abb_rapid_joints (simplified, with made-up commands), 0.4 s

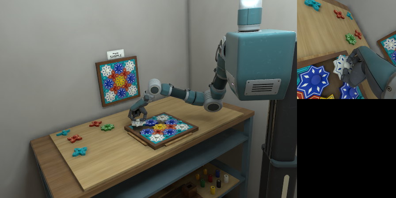R joints 8 28 -2 107 19 -77 17, 526 -282 60, -1 0 -100, 99 -14 -1, 8, tips 18 31 106, 18 63 108, 6 45 63, -10 43 56, -22 42 51. Torso joints 829. Base. Camera 292 830 580, 14 -93 -33, -99 -12 -8
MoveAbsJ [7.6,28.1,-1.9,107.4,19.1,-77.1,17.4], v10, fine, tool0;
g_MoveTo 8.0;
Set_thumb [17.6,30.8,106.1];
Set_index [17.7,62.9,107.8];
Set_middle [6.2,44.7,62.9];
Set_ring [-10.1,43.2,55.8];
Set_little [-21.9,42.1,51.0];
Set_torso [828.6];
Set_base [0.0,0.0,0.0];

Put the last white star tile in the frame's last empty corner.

MoveAbsJ [6.6,27.9,-1.5,106.9,19.2,-74.8,17.1], v20, fine, tool0;
g_MoveTo 0.0;
Set_thumb [17.6,37.6,103.5];
Set_index [18.9,56.0,104.6];
Set_middle [6.2,44.4,62.9];
Set_ring [-10.2,43.5,55.5];
Set_little [-21.5,42.1,51.2];
Set_base [0.1,0.0,0.0];
